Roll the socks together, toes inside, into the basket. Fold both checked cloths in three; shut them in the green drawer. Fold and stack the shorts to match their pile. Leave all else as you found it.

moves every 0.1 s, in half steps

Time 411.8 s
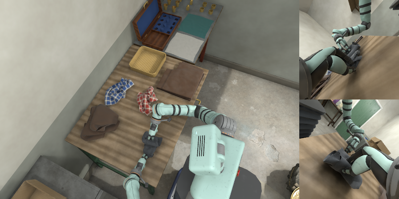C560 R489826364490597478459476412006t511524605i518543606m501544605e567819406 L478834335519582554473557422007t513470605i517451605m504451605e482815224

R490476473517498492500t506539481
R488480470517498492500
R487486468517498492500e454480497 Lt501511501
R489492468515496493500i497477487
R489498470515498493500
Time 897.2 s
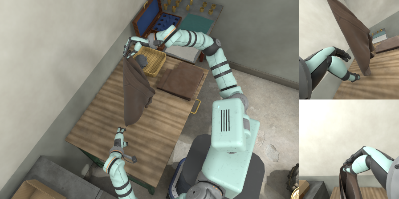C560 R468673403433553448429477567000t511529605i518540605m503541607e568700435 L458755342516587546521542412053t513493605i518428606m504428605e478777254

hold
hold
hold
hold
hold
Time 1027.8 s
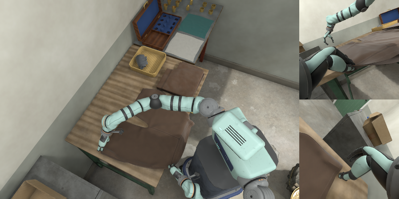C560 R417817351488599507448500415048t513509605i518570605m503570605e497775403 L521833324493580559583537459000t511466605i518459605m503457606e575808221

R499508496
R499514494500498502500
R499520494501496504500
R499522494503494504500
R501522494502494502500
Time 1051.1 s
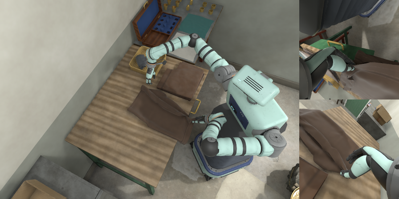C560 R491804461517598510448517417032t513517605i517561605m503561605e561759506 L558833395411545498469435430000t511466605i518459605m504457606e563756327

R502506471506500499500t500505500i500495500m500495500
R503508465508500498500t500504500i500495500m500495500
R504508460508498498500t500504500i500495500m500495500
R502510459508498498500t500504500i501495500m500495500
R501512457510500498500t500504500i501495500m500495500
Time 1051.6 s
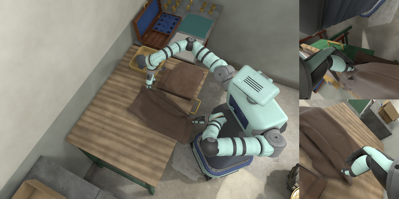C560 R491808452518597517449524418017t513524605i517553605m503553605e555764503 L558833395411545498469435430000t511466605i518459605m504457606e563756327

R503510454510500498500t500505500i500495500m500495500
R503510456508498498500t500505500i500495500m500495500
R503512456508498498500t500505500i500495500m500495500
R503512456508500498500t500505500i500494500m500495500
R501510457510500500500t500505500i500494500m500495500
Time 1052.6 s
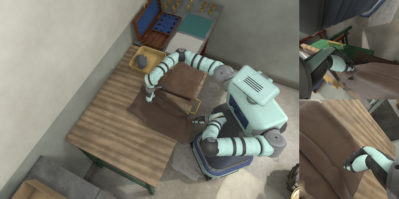C560 R491815429522591534451541423000t512536604i518542605m504541605e540772487 L558833395411545498469435430000t511466605i518459605m504457606e563756328

R504504479504500499500t502513495i499490496m500496498
R504500489t501504498i500496498m500499499
Rt500499500i499500500m499501500
hold
Rt501503499
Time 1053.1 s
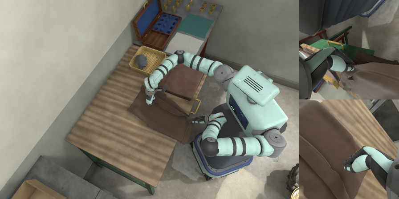C560 R491816426522591536451542423000t512535604i518542606m503541605e538772485 L558833395411545498469435430000t511466605i518459605m504457606e563756328

Ri500499500
R505500497502502498500t500498500i501503501m500504501
R509506494505502497500t500488501i501512502m500510501
R515510493507502496500t500482500i500518500m500517500
R517512492511504494500t500484500i500516500m501513499
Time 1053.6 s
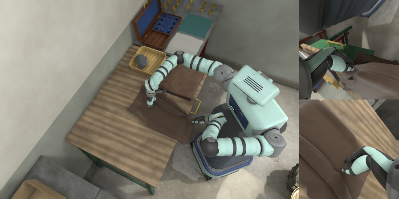C560 R493819425526588539451547426019t512523605i518554608m503554605e538773484 L558833395411545498469435430000t511466605i518459605m504457606e563756328

R519514492512506491500i500512499m501511500
R519518492512506491500t501496500i500505499
R517518494512506491500t501499500
R518518498511506492500i499499499
R518518498511504494500
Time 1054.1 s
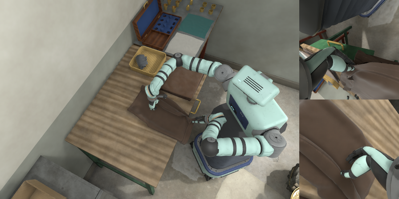C560 R498824425535581547452559435032t512517604i518561606m504561606e535773480 L558833395411545498469435430000t511466605i518459605m504457606e563756328

R516518499509504494500
R515516503505502495500
R513516503504500497500
R511512504504500499500
R509508504
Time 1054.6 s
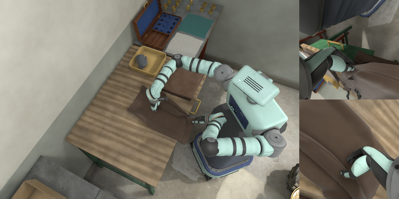C560 R501829426538577551453564439032t512517604i518561606m504561606e535775479 L558833395411545498469435430000t511466605i518459605m504457606e563756328

hold
R504498499
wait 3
R504496501
R505496503
R507498505
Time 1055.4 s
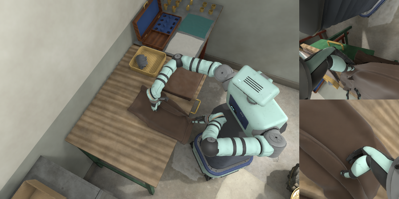C560 R501830426538577551453564439032t512517604i518561606m504561606e536775479 L558833395411545498469435430000t511466605i518459605m504457606e563756328

R509498506
R510496508
R510496508500500498500
R510496508
R510496508
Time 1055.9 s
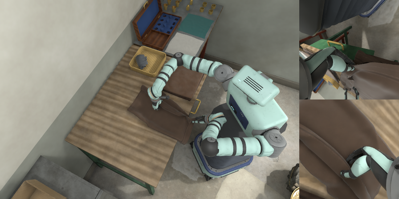C560 R503830428539577551453564439032t512517604i518561606m504561606e537775482 L558833395411545498469435430000t511466605i518459605m504457606e563756328

R508498507
R508498507
R507496505
R507496503
hold
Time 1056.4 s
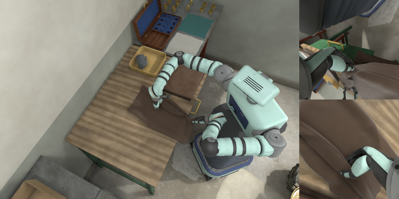C560 R505830430539577551454564439032t512517604i518561606m504561606e538774484 L558833395411545498469435430000t511466605i518459605m504457606e563756328

hold
hold
R502496502
R505498505
R505498505
R505498503
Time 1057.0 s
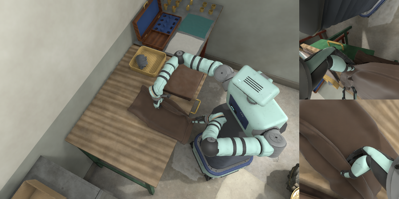C560 R505830432539577551453564439032t512517604i518561606m504561606e539774485 L558833395411545498469435430000t511466605i518459605m504457606e563756328

R504496501
hold
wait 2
Rt500505500i500494500m500494500
hold
Rt500505500i500494500m500494500
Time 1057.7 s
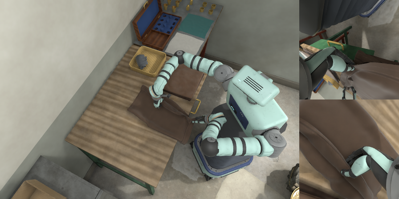C560 R506830432539577551454564439023t513521604i518556606m504557606e539774485 L558833395411545498469435430000t511466605i518459605m504457606e563756328

Rt500504500i500494500m500494500
Rt500504500i500494500m500494500
Rt500504500i500493500m500494500
Rt500504500i500493499m500494499
Rt500504500i500493499m500494499
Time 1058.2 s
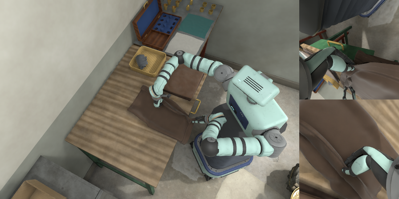C560 R506830432539577551454564439009t513526604i518547605m504548605e539774485 L558833395411545498469435430000t511466605i518459605m504457606e563756328

Rt500505500i500494500m500495500
Rt500505500i500495500m500495500
Rt500505500i500494499m500495500
Rt500505500m500495500
Rt500506500m500495500
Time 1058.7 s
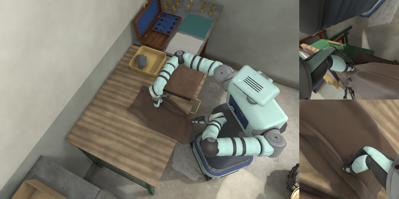C560 R506830432539577551454564439000t513531605i518542606m504540606e539774485 L558833395411545498469435430000t511466605i518459605m504457606e563756328

Rt500507500
Rt500508499
Rt502517494i498489496m500495497
Rt503528487i497481491m501492495
Rt505536479i496475486m501489493
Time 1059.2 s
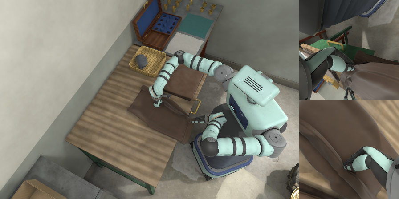C560 R506830432539577551454564439000t511539604i517538604m503536604e539774485 L558833395411545498469435430000t511466605i518459605m504457606e563756328

Rt506533480i497476486
Rt506529482i497481488m502491494
hold
Rt505527483
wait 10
R504492501497500505500
R505486503493500508500
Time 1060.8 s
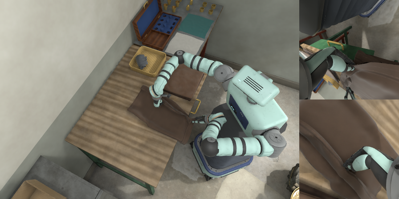C560 R506830432538578550453563438000t511541603i518537604m503536604e539774486 L558833395411545498469435430000t511466605i518459605m504457606e563756328

R508482507489500508500
R508480509486500511500
R508480511482500514500
R508482511481500514500
R508484511481500514500
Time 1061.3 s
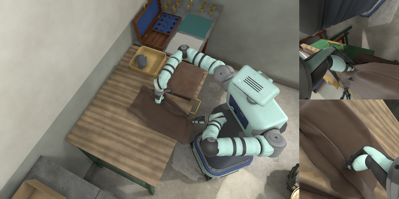C560 R507826434528588538446547430000t511541603i518537604m503536604e547770495 L558833395411545498469435430000t511466605i518459605m504457606e563756327

R508488511481500514500
R511490512482500514500t501495501i501505502m500505501
R511490512482500514500t500495501
R511492512481500514500i501505502m500505501
R511492512481500514500t499498500i501501500m499503501
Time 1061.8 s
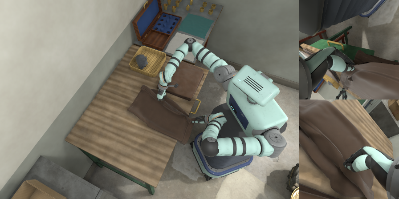C560 R508824437515597521441526423000t512540603i519541605m503539604e557764504 L558833395411545498469435430000t511466605i518459605m504457606e563756327

R510492510482500514500i501500500
R510494508484500512500t499499499i501499499
R508496509486500509500i501500500
R508498507491500506500
R505496503495500503500
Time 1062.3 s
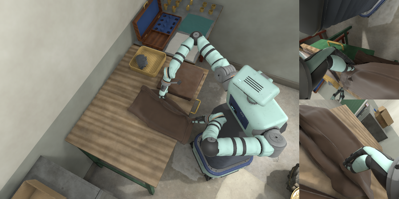C560 R510824439505600508440509421000t512540602i520541605m503539604e565756508 L558833395411545498469435430000t511466605i518459605m504457606e563756327

hold
hold
R499496496t498498500
R496496493502500500500t498493501i501505501m498507502
R494494489t498483502i501514503m499518504
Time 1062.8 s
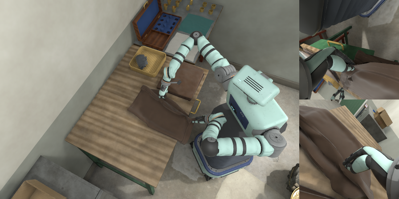C560 R509824438505600507440509421000t512539601i521541605m503540604e565756508 L558833395411545498469435430000t511466605i518459605m504457606e563756327

R491490486502500500500t498477502i502520503m499520503
R488490484502500498500t500481501i499516500m500515500
R487492484504500497500i498511499m501509499
R487492484t501496500i498504498m501504499
R487490484502500500500t501499500i498502499
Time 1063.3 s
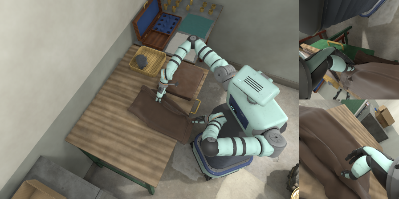C560 R506822435507599509440512421033t510516603i520562607m502561606e560763506 L558833395411545498469435430000t511466605i518459605m504457606e563756327

R489490486t501500501
R491490486502500500500t501501501i499500500
R491492488m501500500
R494494491e491520494
R499496496t501501500i499499499
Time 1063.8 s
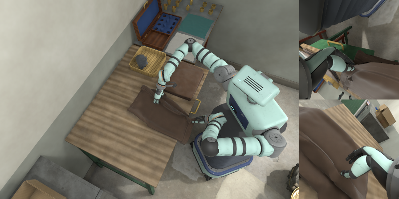C560 R502821431508599510440513421033t512517604i519562606m503562606e556767504 L558833395411545498469435430000t511466605i518459605m504457606e563756327

R502496498
hold
R504496499502500500500
hold
hold
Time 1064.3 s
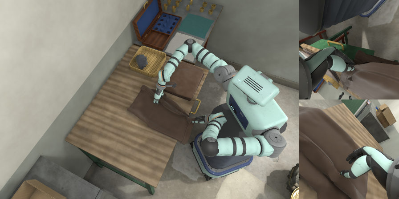C560 R502821431508599511440514421032t512517604i518561605m503562606e556767503 L558833395411545498469435430000t511466605i518459605m504457606e563756327

R507498494498502500500
R512500491498504502500
R518502490498508502500
R522504487496510503500
R522506487496510503500
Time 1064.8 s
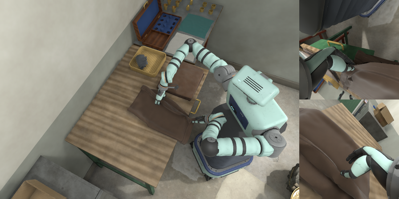C560 R505822429507599509436511424032t512517604i518561605m503562606e557767504 L558833395411545498469435430000t511466605i518459605m504457606e563756327

R522508487496508503500
R520512488497510505500
R518512490497510505500
R515512493495510503500
R511512494495510503500
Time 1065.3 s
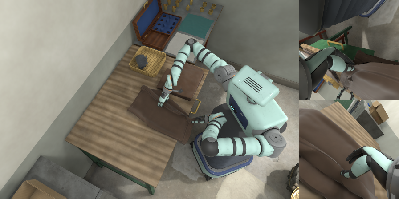C560 R510826426504600504429506430032t512517604i518561605m503562606e559769505 L558833395411545498469435430000t511466605i518459605m504457606e563756327

R509514496
R507516496498502502500
R507518496
R506518499
R504514499500500502500
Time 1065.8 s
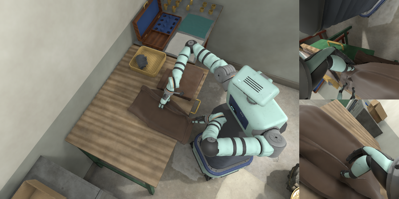C560 R511831426503600503427504432032t512517604i518561605m503562606e559772506 L558833395411545498469435430000t511466605i518459605m504457606e563756327

R504510499498500502500
R502504500
hold
hold
hold
R504500499
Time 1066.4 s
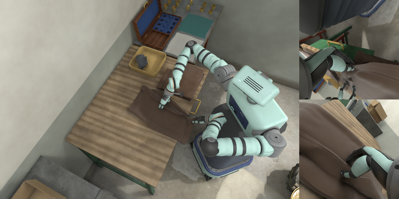C560 R511833426502600502426503432032t512517604i518561605m503562606e560774506 L558833395411545498469435430000t511466605i518459605m504457606e563756327

R504502499
hold
R502498500m500499499
R502498500
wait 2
Rt501500501
R504498501t500504500i500496500m500495500
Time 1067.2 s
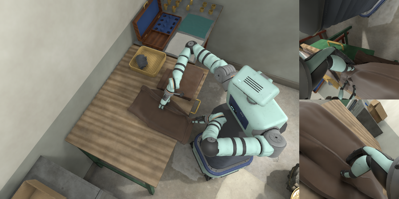C560 R511834426502600502426503432031t513518605i518561605m503561605e560774506 L558833395411545498469435430000t511466605i518459605m504457606e563756327

R507498503
R509498504t500505500
R507498505t500504500i500496500m500495500
R507496503t500504500
R507496503t500504500i500496500m500495500
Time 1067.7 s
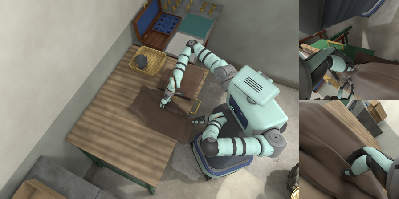C560 R513834427502600502426503432019t513524604i518556605m503554605e561773507 L558833395411545498469435430000t511466605i518459605m504457606e563756327

R507498505t500504500i500496500m500495500
R509498504t500504500i500496500m500495500
Rt500504500i500496500m500495500
R506498501t500504500i500496500m500495500
R504498501t500504500i500495500m500494500
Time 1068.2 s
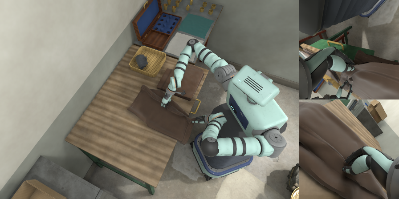C560 R514834428502600502427503432007t513529605i518551605m503548606e562771507 L558833395411545498469435430000t511466605i518459605m504457606e563756327

Rt500504500i500495500m500494500
Rt500505500i500494500m500494499
Rt500506500i500493500m500493499
Rt500507500i500492499m500493499
Rt500502499i500491498
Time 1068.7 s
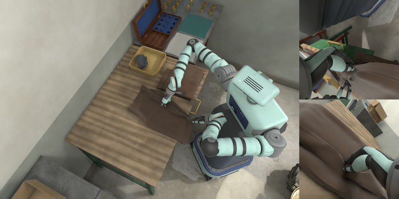C560 R514834428502600502427503432002t512530606i518546607m503544607e562771507 L558833395411545498469435430000t511466605i518459605m504457606e563756327

Rt501512496i499491497m501494497
Rt503526490i498484493m502489494
Rt505537482i497478488m502486492
Rt505539479i497476487m500485491
hold
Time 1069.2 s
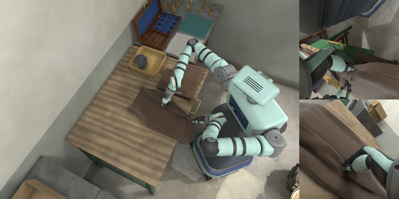C560 R514834428502600502426503432000t513532606i518542605m504543607e562771507 L558833395411545498469435430000t511466605i518459605m504457606e563756327

R502498500
R504496501
R505492503
R505486505
R507482505498500502500
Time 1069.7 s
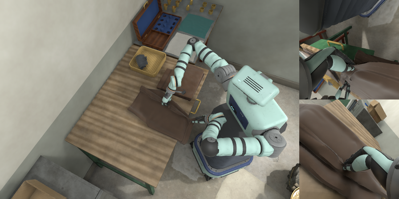C560 R514832429502600502426503432000t513533606i518541605m504543607e563769508 L558833395411545498469435430000t511466605i518459605m504457606e563756327

R509480504
R509480504498500502500
R507482505498500502500
R507484503
R505486503
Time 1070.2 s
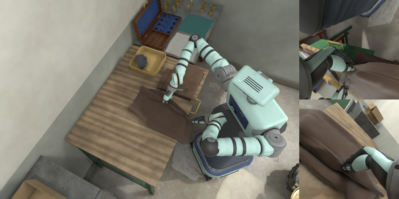C560 R516828430500600500427500432000t513533606i518541605m504543607e565763509 L558833395411545498469435430000t511466605i518459605m504457606e563756327

R504490501498500500500
R504494501
hold
hold
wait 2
Re500518502
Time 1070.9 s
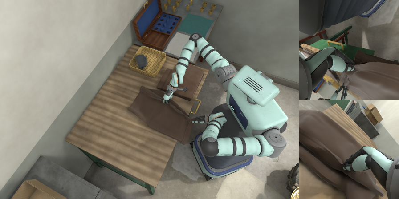C560 R516827430500600499427500432000t513533606i518541605m504543607e565761509 L558833395411545498469435430000t511466605i518459605m504457606e563756327

Re502530502
R504496501500500502500
R507494505499500504500e510500508
R508492511495500507500
R511492512493498508500
